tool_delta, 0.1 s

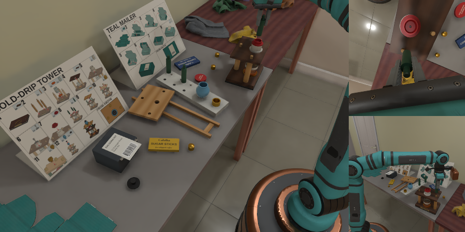R 389 575 1134, 0 100 -1, -100 -1 -6, 23. Camera 821, 0 72 70, 100 0 0

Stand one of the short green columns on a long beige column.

R501488512501500500478
